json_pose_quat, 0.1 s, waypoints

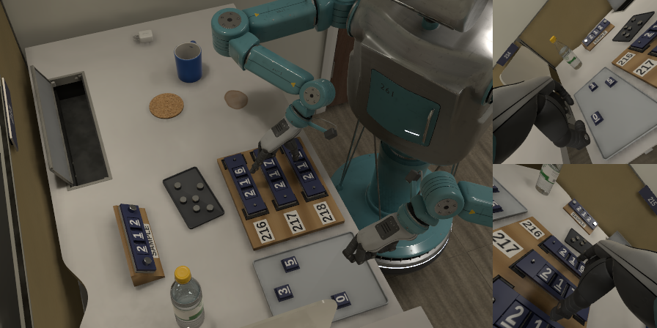R 488 -153 77, 0 0 -100, 88 -47 0, 71, tips 15 -11 123, 15 106 124, 6 44 74. L 600 188 158, 0 0 -100, -87 49 0, 22, tips 16 -21 107, 16 -73 108, 7 -44 74. Base. Camera 1214 386 1228, -46 -40 -79, -66 75 0
{"right": {"position": [0.488, -0.153, 0.077], "rotation": [0.000, -0.859, -0.513, -0.002], "gripper": 0.071, "thumb": [0.015, -0.011, 0.123], "index": [0.015, 0.106, 0.124], "middle": [0.006, 0.044, 0.074]}, "left": {"position": [0.600, 0.188, 0.158], "rotation": [0.001, -0.502, 0.865, -0.001], "gripper": 0.022, "thumb": [0.016, -0.021, 0.107], "index": [0.016, -0.073, 0.108], "middle": [0.007, -0.044, 0.074]}, "base": [0.000, 0.000, 0.000]}

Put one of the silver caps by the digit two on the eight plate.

{"right": {"position": [0.501, -0.158, 0.077], "rotation": [0.000, -0.857, -0.516, -0.002], "gripper": 0.051, "thumb": [0.015, 0.006, 0.125], "index": [0.015, 0.095, 0.126]}, "left": {"rotation": [0.000, -0.504, 0.864, 0.000], "gripper": 0.023, "index": [0.016, -0.072, 0.108], "middle": [0.007, -0.044, 0.073]}, "base": [0.000, 0.000, 0.001]}
